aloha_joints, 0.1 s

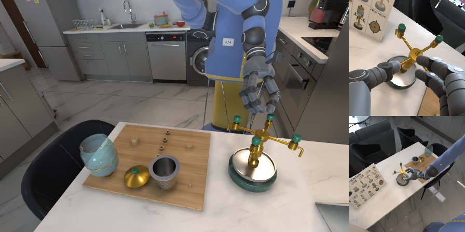R joints 129 9 -115 124 -55 -28 -111, 726 163 1016, 71 29 -64, 57 -77 29, 28, tips 0 -23 175, 15 27 178, -15 27 178. Torso joints 547. Base. Camera 1258 102 1343, -72 -36 -59, -40 92 -7
[2.247, 0.161, -2.011, 2.160, -0.961, -0.492, -1.933, 0.18, 0.000, -0.023, 0.175, 0.015, 0.027, 0.178, -0.015, 0.027, 0.178, 0.547, 0.000, 0.000, 0.000]

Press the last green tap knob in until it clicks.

[2.235, 0.155, -2.021, 2.156, -0.961, -0.500, -1.938, 0.23, 0.000, -0.030, 0.177, 0.015, 0.027, 0.178, -0.015, 0.027, 0.178, 0.546, 0.000, 0.000, 0.000]
